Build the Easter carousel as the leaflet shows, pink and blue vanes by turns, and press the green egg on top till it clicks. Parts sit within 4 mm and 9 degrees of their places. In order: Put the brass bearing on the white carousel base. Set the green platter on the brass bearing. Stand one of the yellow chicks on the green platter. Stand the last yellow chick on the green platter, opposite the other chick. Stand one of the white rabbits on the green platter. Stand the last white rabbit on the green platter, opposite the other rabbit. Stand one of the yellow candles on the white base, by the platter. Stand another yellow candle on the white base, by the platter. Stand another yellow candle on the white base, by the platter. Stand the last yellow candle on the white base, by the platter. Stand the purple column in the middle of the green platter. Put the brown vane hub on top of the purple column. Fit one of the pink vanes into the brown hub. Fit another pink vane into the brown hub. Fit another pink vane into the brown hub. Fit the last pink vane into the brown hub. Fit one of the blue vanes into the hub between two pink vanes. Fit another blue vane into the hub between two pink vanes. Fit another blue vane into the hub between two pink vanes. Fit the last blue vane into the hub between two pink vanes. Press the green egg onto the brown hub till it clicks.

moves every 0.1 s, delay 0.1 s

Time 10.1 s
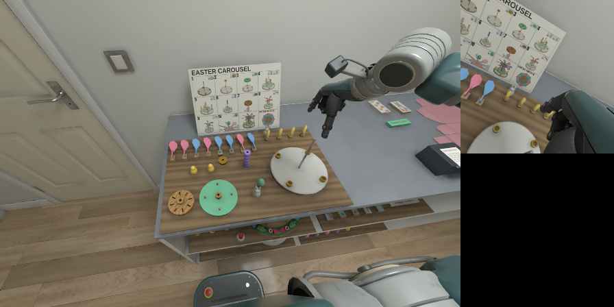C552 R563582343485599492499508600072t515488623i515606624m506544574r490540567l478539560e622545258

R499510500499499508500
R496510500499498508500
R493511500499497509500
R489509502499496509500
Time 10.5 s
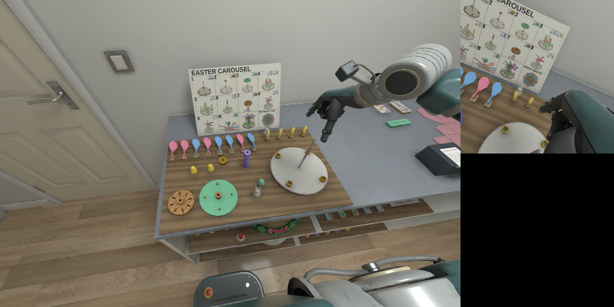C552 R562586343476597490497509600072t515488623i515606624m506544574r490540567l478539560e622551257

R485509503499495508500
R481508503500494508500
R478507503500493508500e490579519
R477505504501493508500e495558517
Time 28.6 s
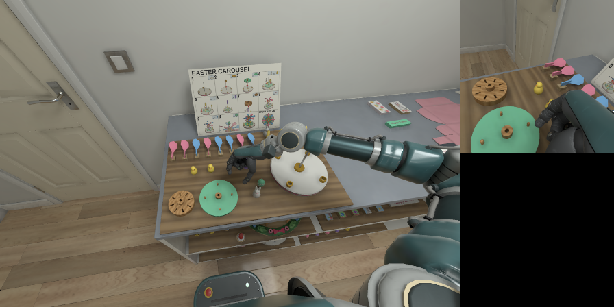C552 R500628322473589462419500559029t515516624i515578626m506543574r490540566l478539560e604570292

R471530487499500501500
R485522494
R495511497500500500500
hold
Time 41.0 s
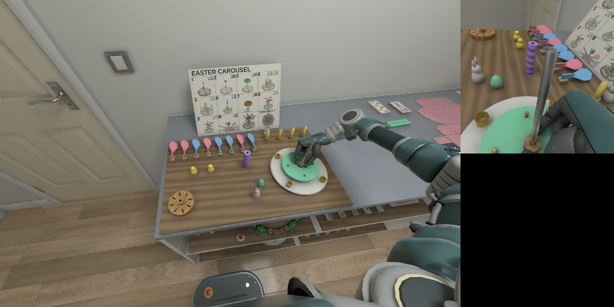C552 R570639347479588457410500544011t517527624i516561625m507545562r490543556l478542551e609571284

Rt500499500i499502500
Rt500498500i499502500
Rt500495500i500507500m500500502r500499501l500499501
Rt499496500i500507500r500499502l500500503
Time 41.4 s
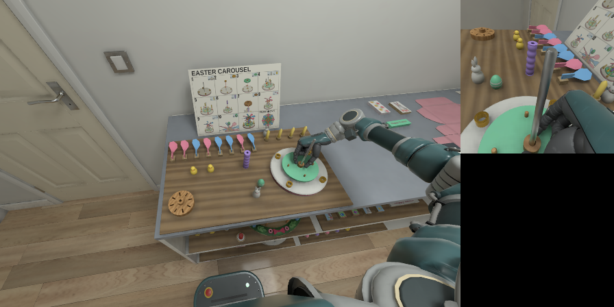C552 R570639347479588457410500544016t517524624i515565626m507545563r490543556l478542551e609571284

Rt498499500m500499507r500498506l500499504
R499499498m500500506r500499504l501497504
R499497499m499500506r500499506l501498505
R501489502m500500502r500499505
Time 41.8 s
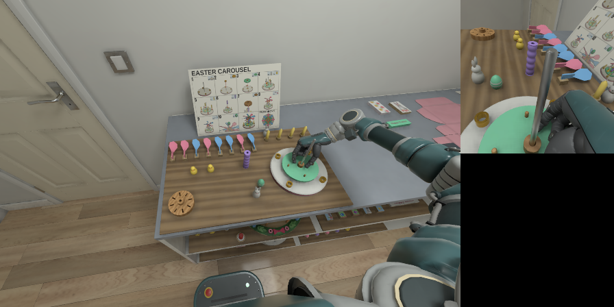C552 R570639347479588457410500544020t515523624i515570626m506544570r490541562l478539557e609571284

R502477505m500500502
R501463504m500500502l501500501
R500451501r500500501
R499442499m500500502l500500501
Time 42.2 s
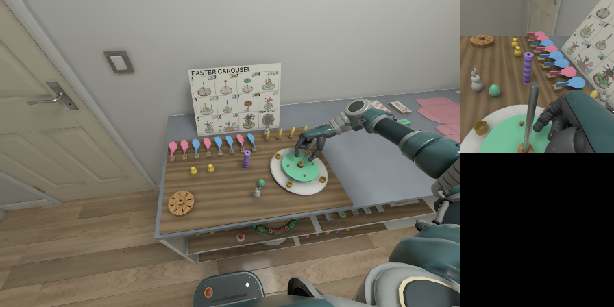C552 R570625349479588457410500544019t515523624i515570626m506544572r490540566l479539559e611566282

R498437498e505481497
R497435499e503481498
R494435499m500499501e501483500
R484439498501500500500e500486501
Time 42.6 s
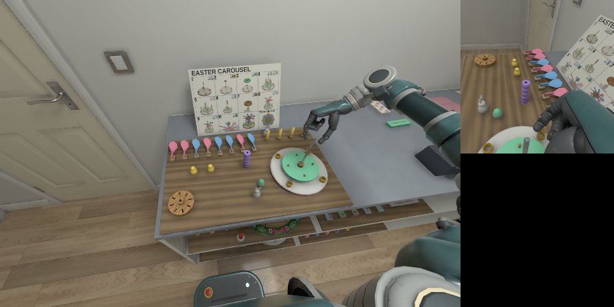C552 R570599349479588458410500544019t515523624i515570626m507544574r490540566l478539560e613559281

R471446497502500499500
R455459497503501498500
R443474497504501498500
R436487497505501498500
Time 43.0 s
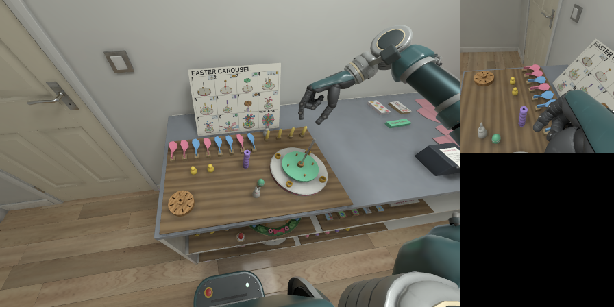C552 R553582349481590462411500545019t515523624i515570626m507543574r490540566l478539560e611555284

R435495496505501498500e491497515
R434499496506501498500e487497518
R435502496506501497500e484496521
R436510496506501497500e481500524
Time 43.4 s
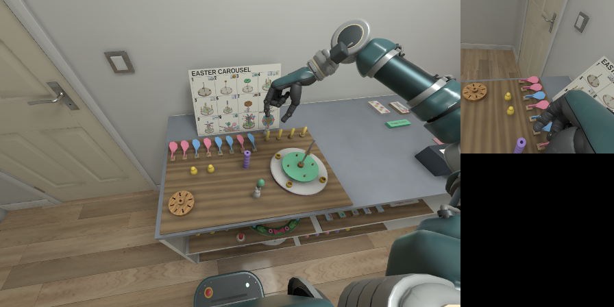C552 R527581348485594469411501546019t515523624i515570626m507543574r490540566l478539560e606553292

R438517496505501498500e480500522
R443529496505501498500e480505522
R449538496505501498500
R457548496504501499500
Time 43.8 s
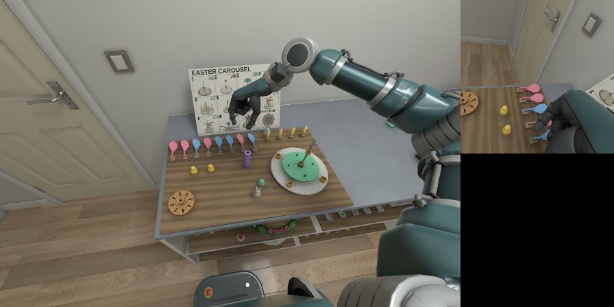C552 R503592347488596476412501547019t515523624i515570626m507543574r490540566l478539560e597555301

R464554497503501499500
R469557498503501499500
R470558498503501499500e480520513
R470558497503501498500
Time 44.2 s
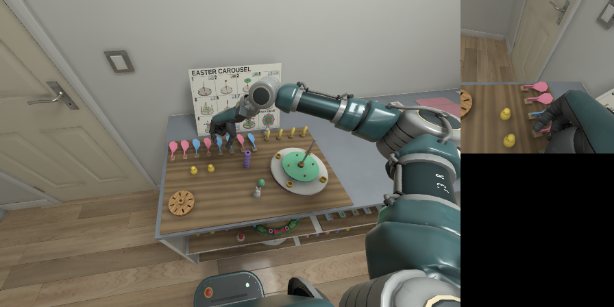C552 R489614346489597479412500547019t515523624i515570626m507543574r490540566l478539560e588563308

R472556498503501498500
R479548498503501499500
R488537498
R496521498
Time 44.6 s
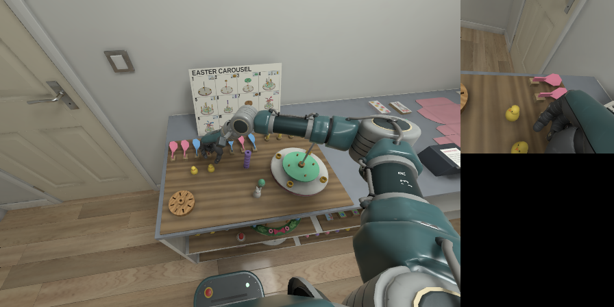C552 R480634346490598482412500548019t515523624i515570626m507543574r490540566l478539560e581571311

hold
hold
hold
R498508501
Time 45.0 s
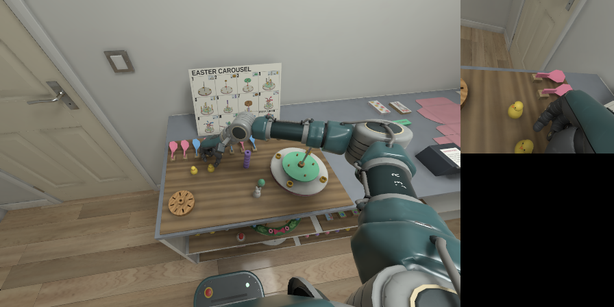C552 R480636346490598482412500548019t515523624i515570626m507543574r490540566l478539560e580572311

R496516502
R497520501
R498518499e495506501
R499511499
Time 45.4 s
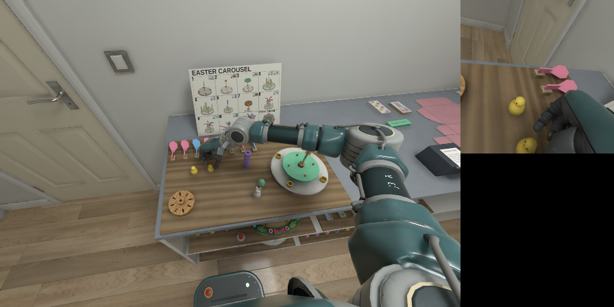C552 R479642347490598482413500548019t515523624i515570626m507543574r490540566l478539560e579575311

hold
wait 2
Rt500505500i500495500
R500500498
Rt500505500i500494500
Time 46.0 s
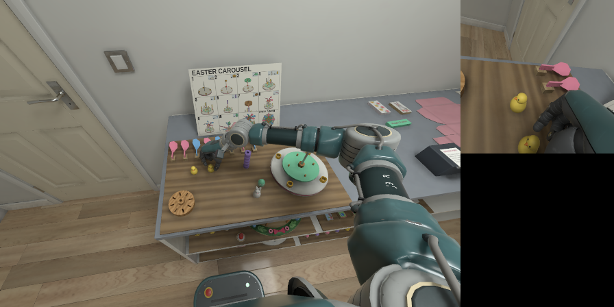C552 R479644347490598482413500548017t515524625i515569626m507543574r490540566l478539560e578576311

Rt500505500i500494500
Rt499504500i500494500
Rt500504500i501494500
Rt499500500
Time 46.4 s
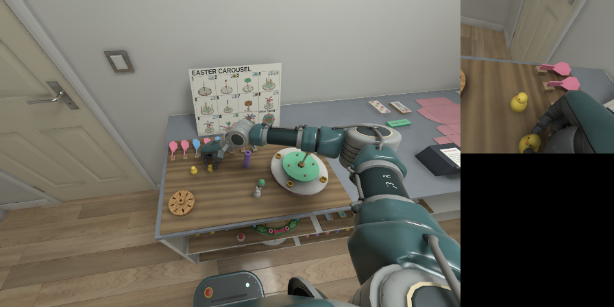C552 R479644347490598482413500548007t515530625i515562626m507543574r490540566l478539560e578576311

Rt501505498i501495498
Rt501509497i501492497m500500497r500500497l501500498
Rt501513496i501490496
R499494498t501512497m500500497r500500497l501500497
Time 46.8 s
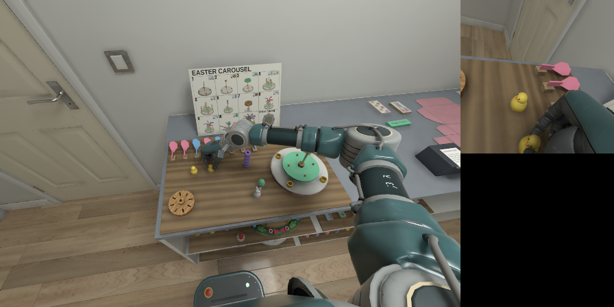C552 R479644347490598482413500548005t515531624i516559625m507543573r490540564l479539559e578576311

R499485498i502489496m500500497r500500497
R505474500m500500497l501500497
R514466502m500500497r500500497
R528463504
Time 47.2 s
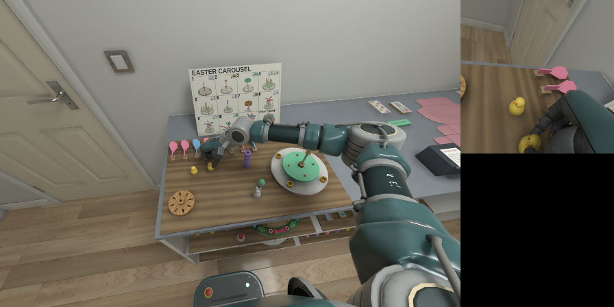C552 R481637347490598483413500549005t515532624i516559625m507543569r491540561l480539555e582572310

R541463505t502511497i501490497m500500497r499500497l500500498
R549465505e534481479
R550466505m500500497r500501498l500501498
R550468506
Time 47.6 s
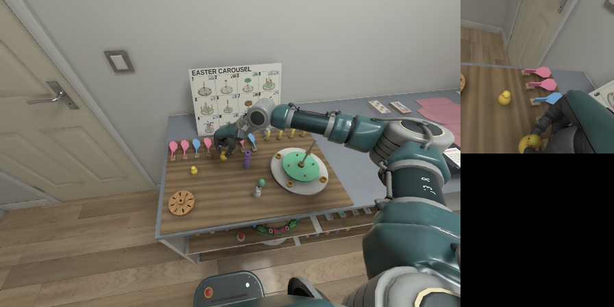C552 R496624349490598483413500549005t515532624i516559625m507544566r490540558l479539553e592566305

R552472507
R555478507m500501498r499501499l500501499
R558486507
R559497507e519496477
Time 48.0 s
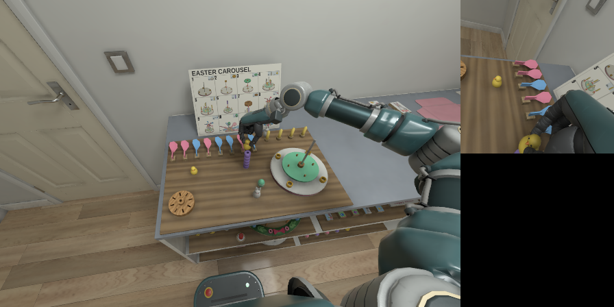C552 R521612353490598483413499549005t515532624i516559625m507544563r490541557l479541552e606562291

R559507507r500502499l500501499e516497479
R557515506
R556520506
R555523506
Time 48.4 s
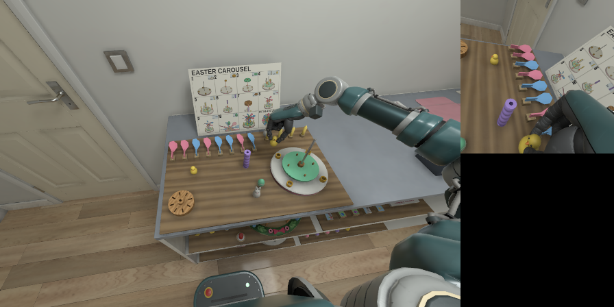C552 R545615356490598483413500548005t515532624i516559625m507545563r490543556l478542551e612561283

R554524507
R544525505
R527526503
R512521500
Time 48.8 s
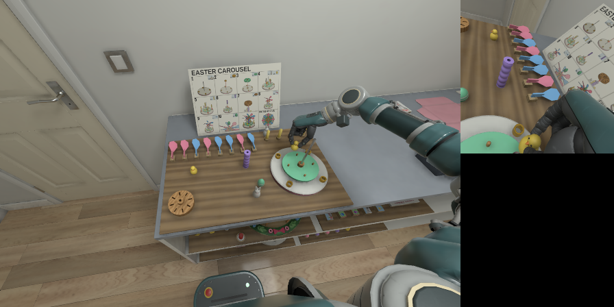C552 R564624359490598483413500549005t515532624i516559625m507545563r490543556l478542551e613563281

R503510499
hold
hold
R499499499
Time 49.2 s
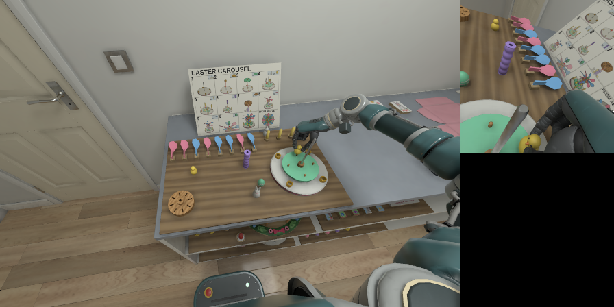C552 R568630359490598483412500548005t515532624i516559625m507545563r490543556l478542551e612565281

R500501499
R501502500
R502503500
R501504500
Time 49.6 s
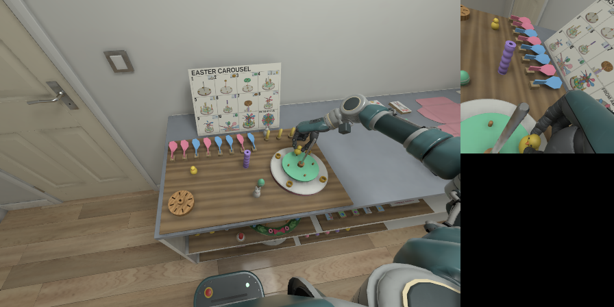C552 R568630359490598483413500548005t515532624i516559625m507545563r490543556l478542551e612565281

R500505499
R499505499
R498505499
R498506499
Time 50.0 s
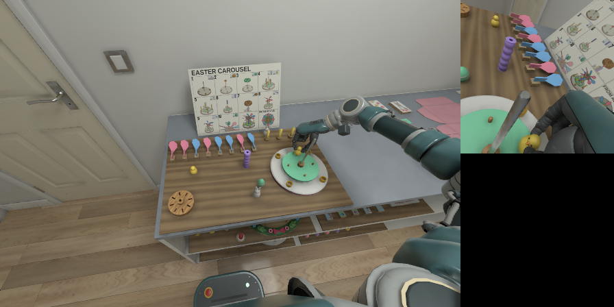C552 R569633360490598483413500548005t516532624i516559625m507545563r490543556l478542551e612566282

R499505498
hold
R500500499
hold
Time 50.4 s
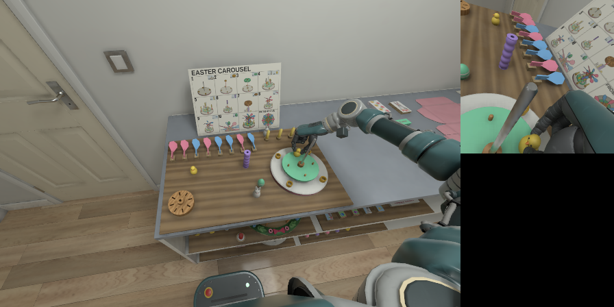C552 R569635360490598483413500548005t516532624i516559625m507545563r490543556l478542551e612567282

hold
Rt501508498i501493498
Rt500502499i500498499
Rt500499500i500501500
Rt500499500i500501500
Rt500498500i500502500
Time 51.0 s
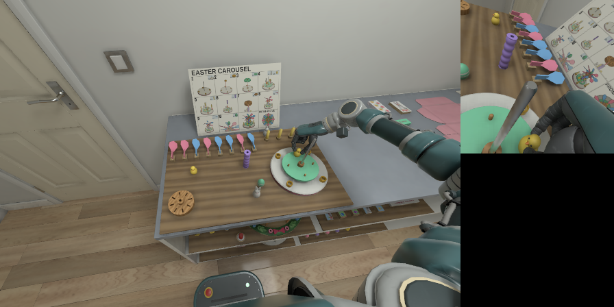C552 R569635360490598483413500548007t516530624i516560625m507545563r490543556l478542551e611567282

Rt500498500i500502500
Rt500494500i500508500m500500502r500499502l500499501
Rt499493500i499508500m500499505r500498504l500498504
Rt499496500m500499504r500499503l501497504
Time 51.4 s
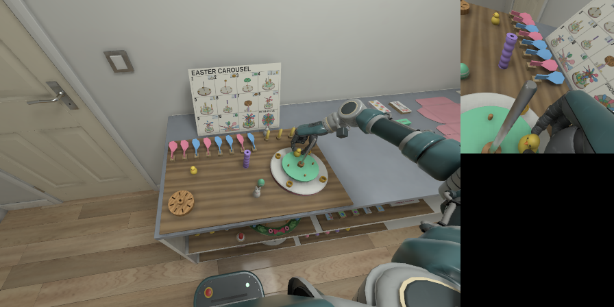C552 R569635360490598483413500548015t516526624i516566625m507544564r490542557l478541551e611567282

Rm499499507r500499506l501499505
R499497498i500501500m499500506e499497503
R499487498m500500503r500499505l500500503
R497476501m500500502r500500502
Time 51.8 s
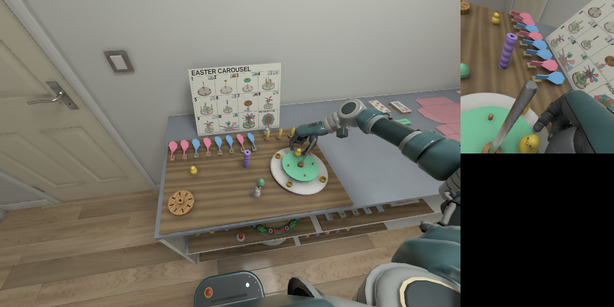C552 R569635360490598482412500548019t515523624i515571625m506543572r490541563l479540557e612566282

R493466507500501500500m500500502r500500502l500500502
R486460517500502500500
R479458527500504500500m500501502
R471460531500506500500
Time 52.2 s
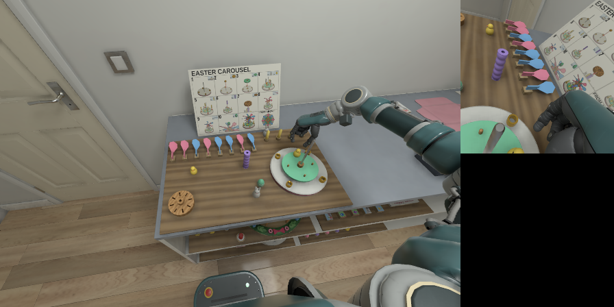C552 R565620365490598483414500550019t515523624i515571625m506543573r490540566l478539559e609563286

R459468526500507500500e483489524
R449479514500508499500e486490519
R443494498500508499500
R442507485501508500500
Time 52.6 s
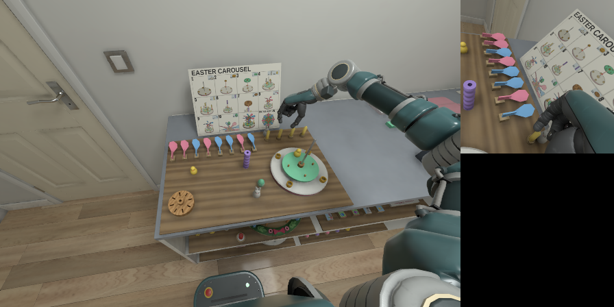C552 R551609374489598483418500558019t515523624i515571625m506544574r490540566l478539559e605559293

R442515479501508500500
R443516477500508500500
R442516478500508501500e490500511
R442516478500507501500
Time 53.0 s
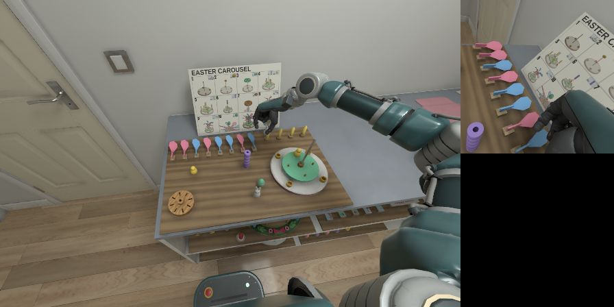C552 R524615366487598485426501568019t515523624i515571625m506544574r490540566l478539559e601560297

R442515477501507500500
R442516477500508500500
R443516477500508500500
R443516477500508500500
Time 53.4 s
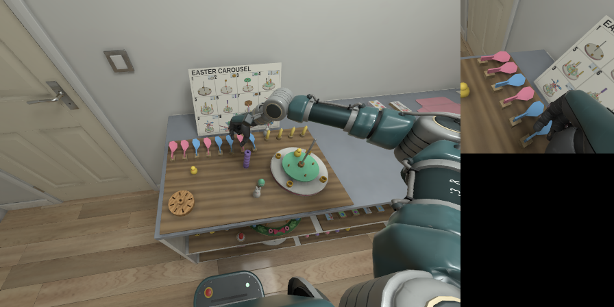C552 R500621357485598487434500575019t515523624i515571625m506544574r490540566l478539559e592562305

R443516478501508500500
R442516478501508500500
R443515478500507500500e456518520
R447516479500507500500e457519516
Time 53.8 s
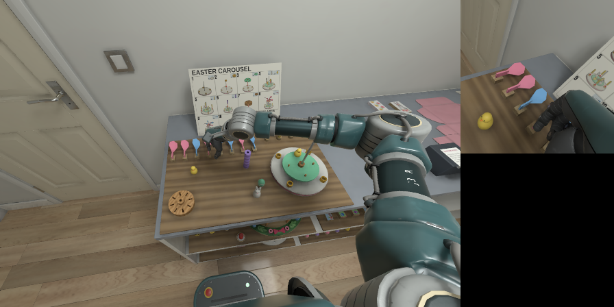C552 R477628348484598489442500582019t515523624i515571625m506544574r490540566l478539559e576569314

R461518484500505500500e466518510
R477519489501503501500e479516504
R491512496501502501500e491508501
Re497503500
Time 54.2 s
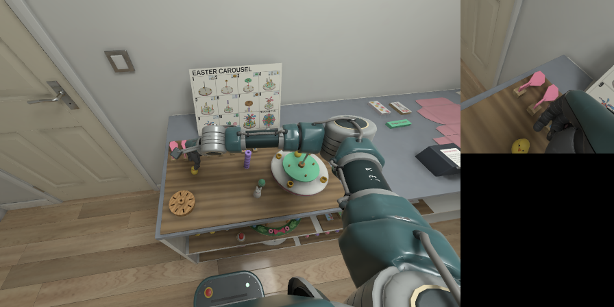C552 R463636343483598490448500585019t515523624i515571625m506544574r490540566l478539559e566575317

hold
hold
R498508500
R498516502500500499500
